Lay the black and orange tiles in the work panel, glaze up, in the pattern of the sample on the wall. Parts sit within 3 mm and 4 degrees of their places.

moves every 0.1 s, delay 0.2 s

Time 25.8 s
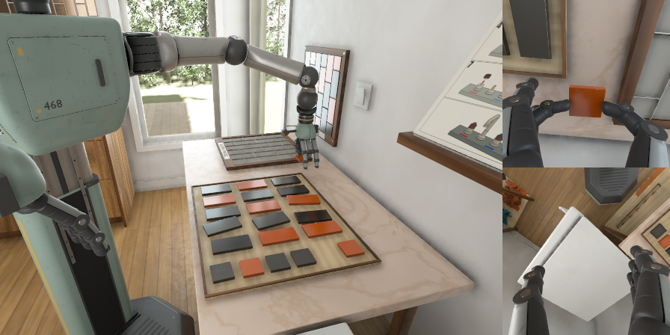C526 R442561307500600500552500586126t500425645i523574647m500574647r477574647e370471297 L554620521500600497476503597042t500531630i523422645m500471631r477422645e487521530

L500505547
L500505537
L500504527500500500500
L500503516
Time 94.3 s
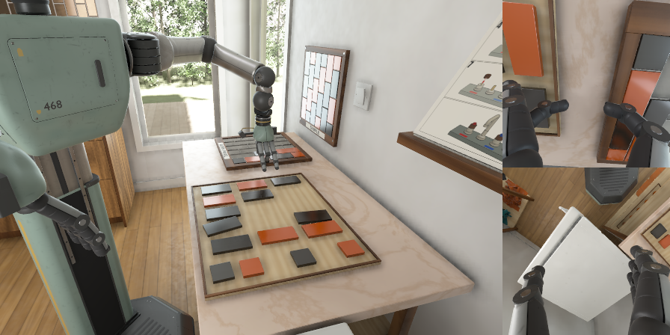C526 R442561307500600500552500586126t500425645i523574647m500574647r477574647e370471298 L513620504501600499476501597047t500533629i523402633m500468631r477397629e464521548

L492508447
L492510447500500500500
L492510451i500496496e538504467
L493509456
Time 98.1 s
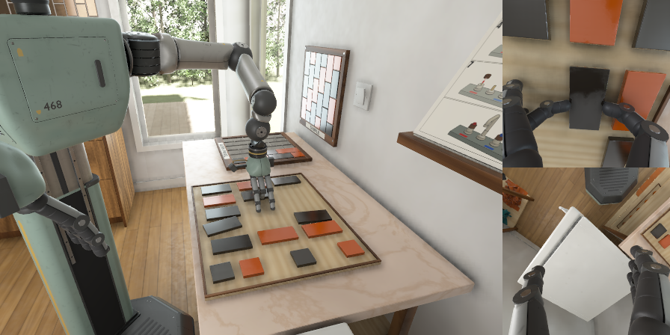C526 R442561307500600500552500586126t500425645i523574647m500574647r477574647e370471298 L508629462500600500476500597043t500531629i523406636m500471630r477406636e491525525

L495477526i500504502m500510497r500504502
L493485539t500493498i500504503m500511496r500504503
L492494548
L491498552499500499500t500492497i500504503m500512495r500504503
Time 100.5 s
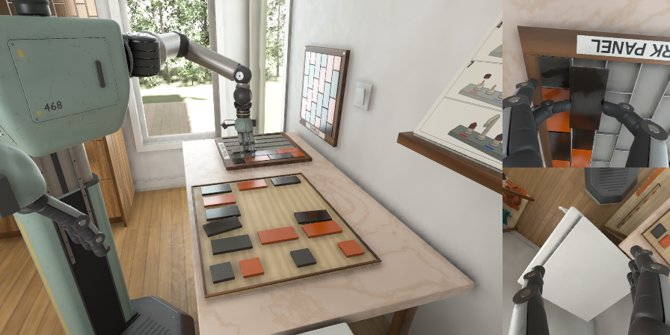C526 R442561307500600500552500586126t500425645i523574647m500574647r477574647e370471298 L494623544501600497477503597042t500531630i523422645m500471631r477422645e430517558

Li500491495r500491495
Li500491494r500491494
Li500491494r500491494
Li500491494r500491494
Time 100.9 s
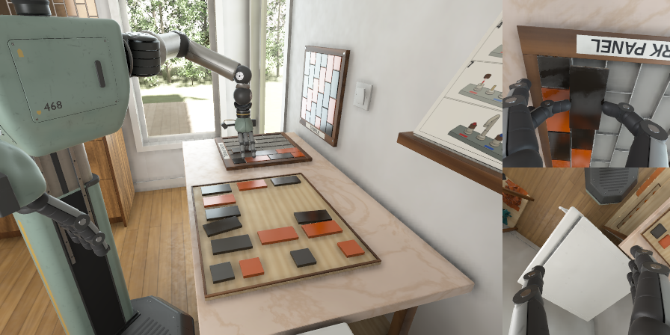C526 R442561307500600500552500586126t500425645i523574647m500574647r477574647e370471298 L494623544501600497477503597042t500531630i523412640m500471631r477412640e430517558

L499498500499500500500i500491493r500491493
Li500493494r500492493
hold
hold
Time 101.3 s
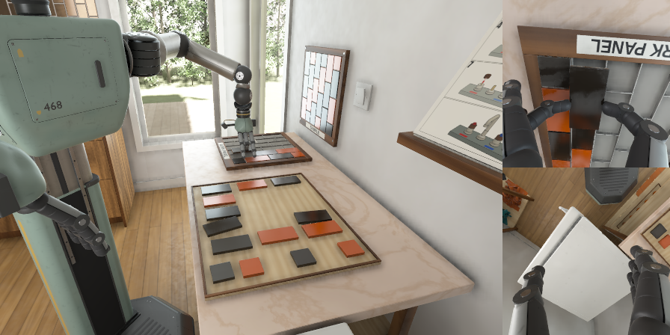C526 R442561307500600500552500586126t500425645i523574647m500574647r477574647e370471298 L494622544501600497477504597042t500531630i523402633m500471631r477402633e430517558

hold
hold
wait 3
L497505499
L496511498501500500500
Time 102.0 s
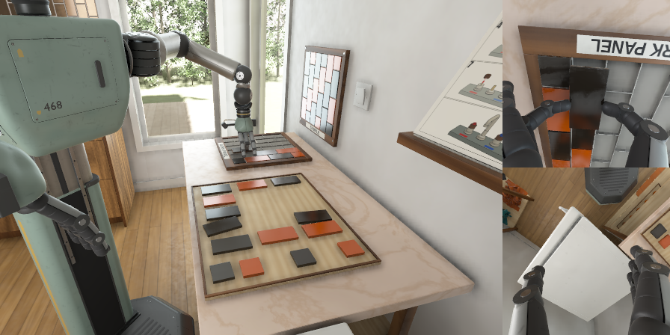C526 R442561307500600500552500586126t500425645i523574647m500574647r477574647e370471298 L494622544501600496477504597042t500531630i523398629m500471631r477397628e430517558

L495512498
L495509498
L496507499500499500500
L498505499
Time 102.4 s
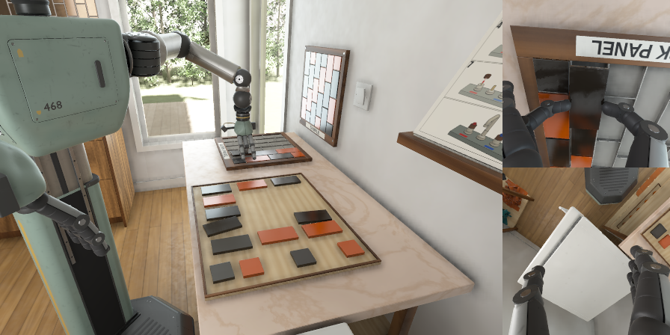C526 R442561307500600500552500586126t500425645i523574647m500574647r477574647e370471298 L493627544500600497477503597042t500531630i523398629m500471631r477397628e432517558

L499503500
L499501500
hold
hold
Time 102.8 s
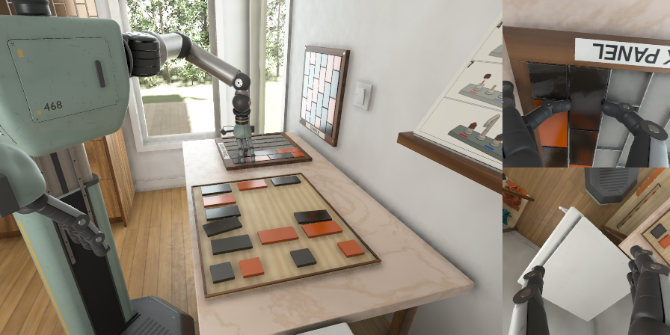C526 R442561307500600500552500586126t500425645i523574647m500574647r477574647e370471298 L493629544500600497476503597042t500531630i523398629m500471631r477397628e432517558

L499501500501500501500t500494498i500499499m500509497
Lt500501500i500499500m500501500
L499500500m500499500
L499500500t500501500i500501501
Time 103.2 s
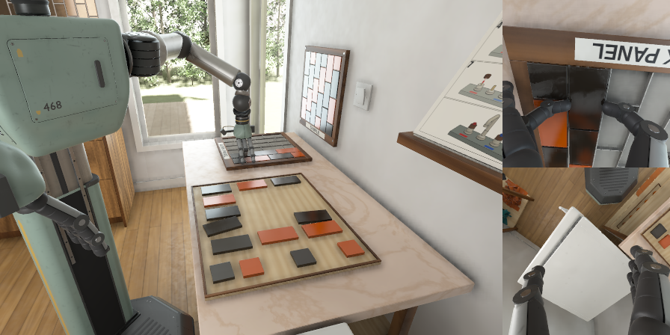C526 R442561307500600500552500586126t500425645i523574647m500574647r477574647e370471298 L493629544500600498476502597042t500531630i523397629m500471631r477397628e433517558

L499497500t500501500i500501501m500498501
L499490500t500502500m500497501
L500483496t500503500
L501478489t500501500
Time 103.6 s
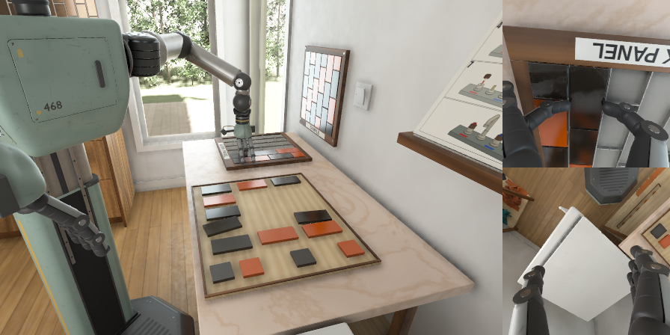C526 R442561307500600500552500586126t500425645i523574647m500574647r477574647e370471298 L493628544500600498476502597045t500532630i523398629m500470631r477397628e432517558

L504480478500500499500t500500499
L508487463r500500501e512504499
L512494453501500499500e524509497
L513498449501500499500m500500499
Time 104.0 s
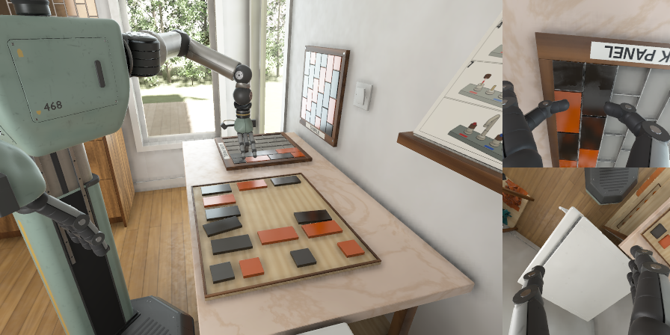C526 R441561307500600500552500586126t500425645i523574647m500574647r477574647e370471298 L495620534501600498476502597047t500533629i523398630m500469631r477397628e433517557

L513499447500500499500
L513499448500500498500
L512499448
L512499448500500498500
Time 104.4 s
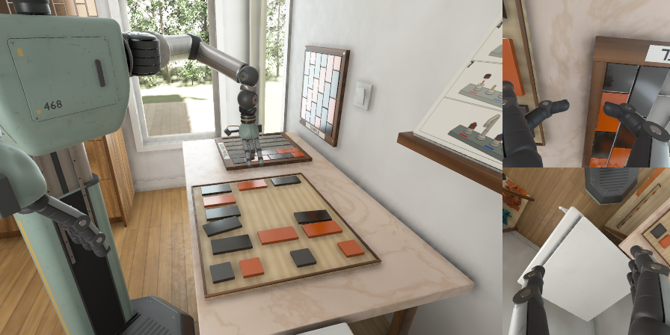C526 R442561307500600500552500586126t500425645i523574647m500574647r477574647e370471298 L502620512502600499476501597046t500533629i523398630m500469630r477397629e448519554

L512499447
L512499447501500499500
L512499448501500499500
L513499447500500498500
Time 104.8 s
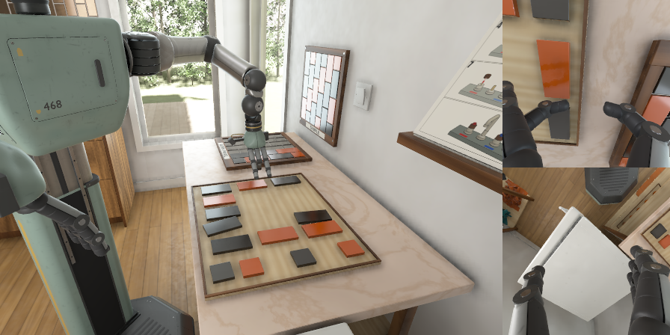C526 R442561307500600500552500586126t500425645i523574647m500574647r477574647e370471298 L507620490504600500476501597046t500533629i523398630m500469630r477397629e468521546

L512499448
L512499449500500499500e542504459
L513499447501500498500e541501456
L513499449
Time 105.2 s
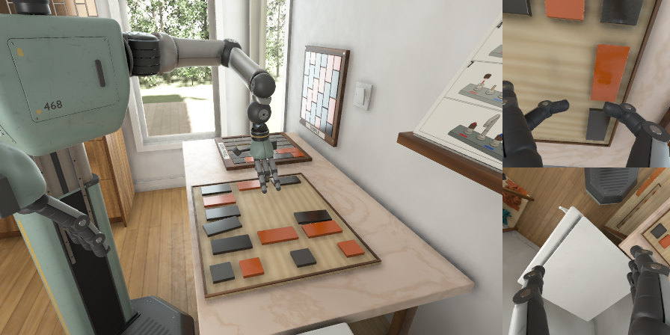C526 R442561307500600500552500586126t500425645i523574647m500574647r477574647e370471298 L514620467506600501476501597046t500533629i523398630m500469630r477397629e487524530

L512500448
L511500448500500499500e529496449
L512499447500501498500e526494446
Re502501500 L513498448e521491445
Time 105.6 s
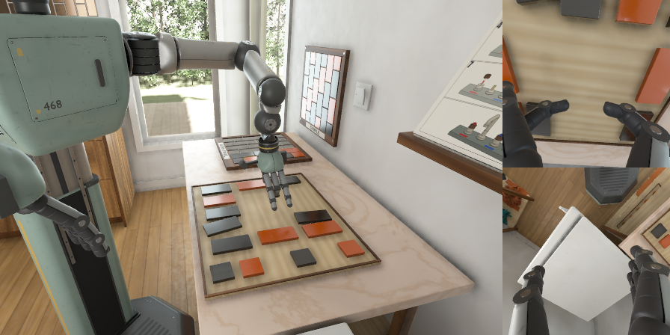C526 R442561307500600500552500586126t500425645i523574647m500574647r477574647e370471298 L520621444507600502476500597046t500533629i523398630m500469630r477397629e501524509

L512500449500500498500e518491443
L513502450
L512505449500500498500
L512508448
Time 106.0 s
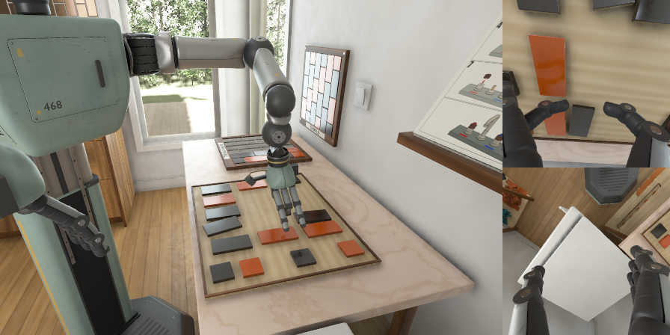C526 R441561307500600500552500586126t500425645i523574647m500574647r477574647e369471297 L526621421510599503476500597046t500533629i523398630m500469630r477397629e509521485

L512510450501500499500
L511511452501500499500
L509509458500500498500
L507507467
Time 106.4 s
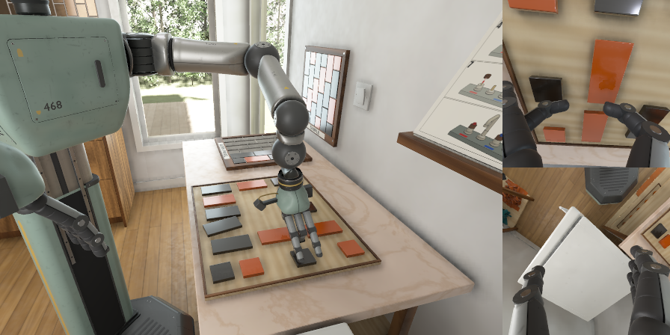C526 R442561307500600500552500586126t500425645i523574647m500574647r477574647e369471298 L532626400511599504476499597046t500533629i523398630m500469630r477397629e509524461

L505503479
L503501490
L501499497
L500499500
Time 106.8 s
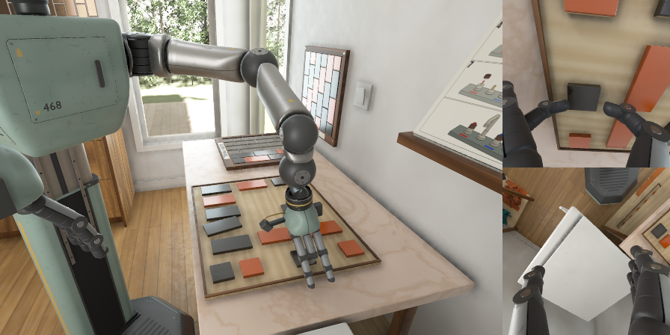C526 R441561307500600500552500586126t500425645i523574647m500574647r477574647e369471298 L534628389512599504476499597046t500533629i523398630m500469630r477397629e507527450

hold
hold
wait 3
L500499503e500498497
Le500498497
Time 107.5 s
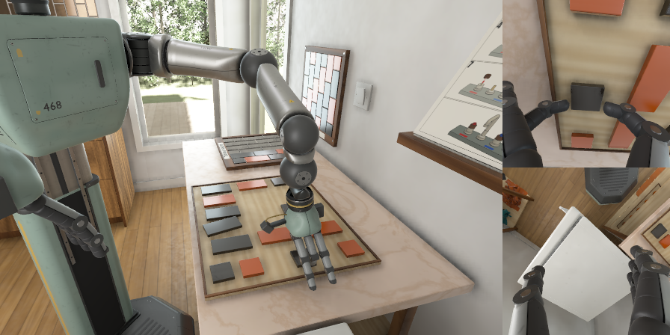C526 R441561307500600500552500586126t500425645i523574647m500574647r477574647e369471297 L535628388513599504476499597046t500533629i523398630m500469630r477397629e507527449

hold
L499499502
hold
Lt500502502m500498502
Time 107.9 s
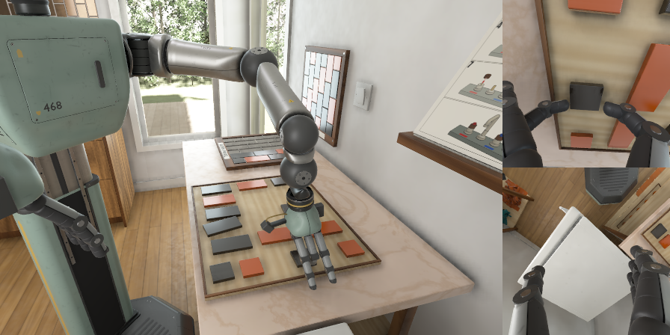C526 R441561307500600500552500586126t500425645i523574647m500574647r477574647e369471298 L535628389513599504476499597046t500533629i523398630m500469630r477397629e507526450

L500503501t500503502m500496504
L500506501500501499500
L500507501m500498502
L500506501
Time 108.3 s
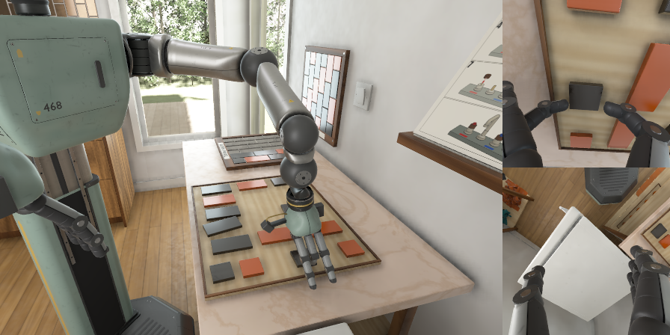C526 R441561307500600500552500586126t500425645i523574647m500574647r477574647e369471298 L535629389513599504476499597051t500535631i523398630m500466633r477397629e507527450

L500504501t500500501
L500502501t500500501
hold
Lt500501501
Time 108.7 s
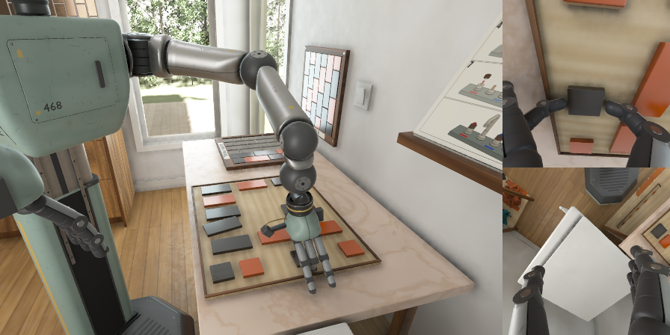C526 R441561307500600500552500586126t500425645i523574647m500574647r477574647e369471298 L535631389513599504477499597053t500536632i523398630m500465634r477397629e506528449

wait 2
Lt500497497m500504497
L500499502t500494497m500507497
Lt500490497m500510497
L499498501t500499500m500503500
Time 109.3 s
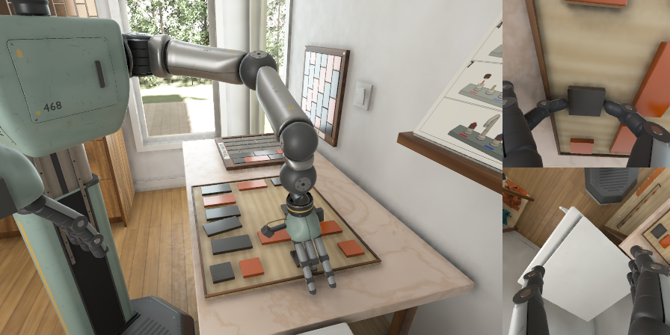C526 R441561307500600500552500586126t500425645i523574647m500574647r477574647e369471298 L535631389513599504477499597048t500533631i523398630m500468632r477397629e506528449

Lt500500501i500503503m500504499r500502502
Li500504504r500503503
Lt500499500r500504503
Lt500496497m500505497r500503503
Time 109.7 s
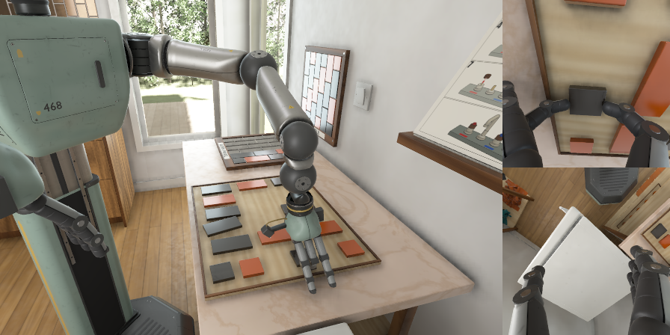C526 R441561307500600500552500586126t500425645i523574647m500574647r477574647e369471298 L535631389514599504477499597044t500532631i523400631m500470631r477399630e507528449

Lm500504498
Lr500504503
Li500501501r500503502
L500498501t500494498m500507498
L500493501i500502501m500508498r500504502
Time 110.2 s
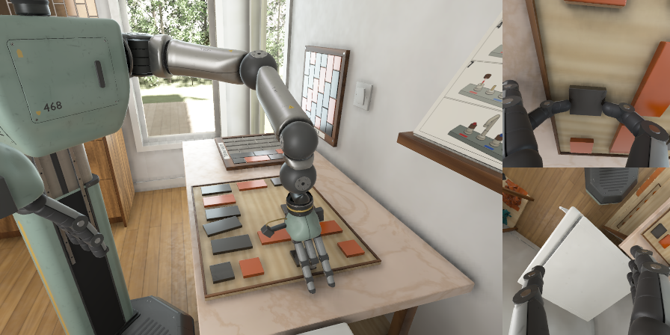C526 R441561307500600500552500586126t500425645i523574647m500574647r477574647e369471298 L535631389514599504477500597043t500531629i523402633m500471630r477404635e507528449

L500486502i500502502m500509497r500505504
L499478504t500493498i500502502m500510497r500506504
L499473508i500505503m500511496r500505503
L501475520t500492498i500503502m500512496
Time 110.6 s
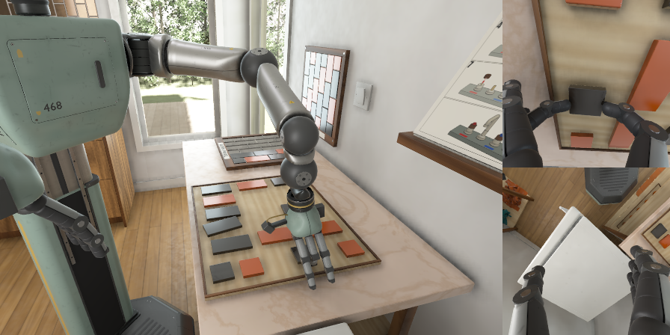C526 R441561307500600500552500586126t500425645i523574647m500574647r477574647e369471298 L535626390514599504477499597042t500531629i523404635m500471631r477408638e507525451

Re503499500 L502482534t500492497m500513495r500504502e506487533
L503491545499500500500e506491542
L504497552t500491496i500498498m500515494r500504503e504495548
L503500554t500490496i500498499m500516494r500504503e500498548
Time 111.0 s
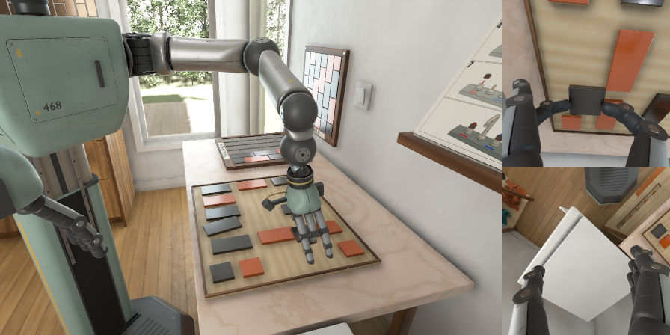C526 R441561307500600500552500586126t500425645i523574647m500574647r477574647e369471298 L536618402514599503477500597042t500531629i523411640m500471631r477413640e510520465

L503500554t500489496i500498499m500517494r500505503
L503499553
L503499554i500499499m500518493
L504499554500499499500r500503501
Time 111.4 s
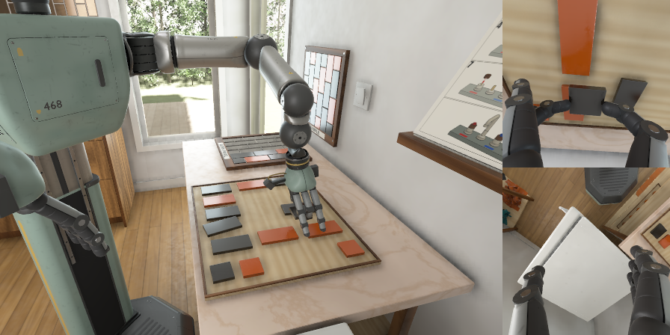C526 R441561307500600500552500586126t500425645i523574647m500574647r477574647e369471297 L538618425514599503477501597042t500531630i523410640m500471631r477418643e508519487

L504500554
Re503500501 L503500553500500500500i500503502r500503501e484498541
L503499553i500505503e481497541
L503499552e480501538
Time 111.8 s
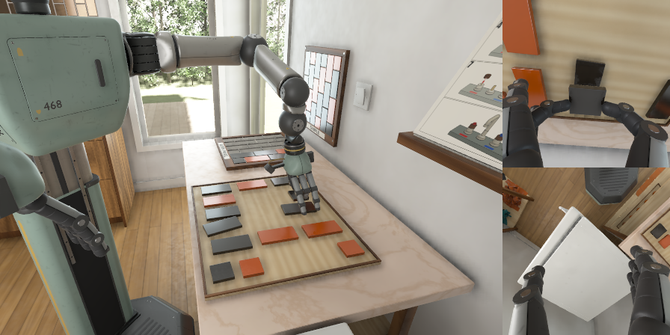C526 R442561307500600500552500586126t500425645i523574647m500574647r477574647e369471298 L539619448514599502476501597042t500531630i523411640m500471631r477421645e502519507

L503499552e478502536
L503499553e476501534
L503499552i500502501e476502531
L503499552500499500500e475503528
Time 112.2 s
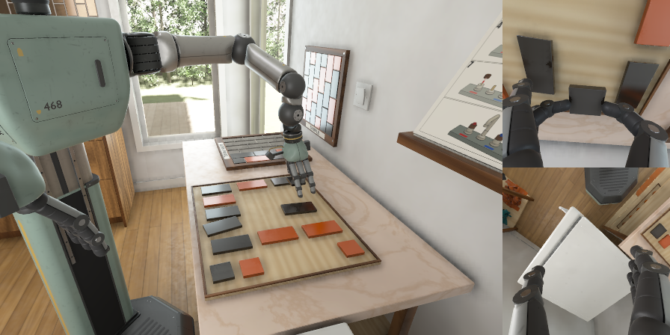C526 R442561307500600500552500586126t500425645i523574647m500574647r477574647e369471298 L541619471514599502476501597042t500531630i523415642m500471631r477422645e492519524

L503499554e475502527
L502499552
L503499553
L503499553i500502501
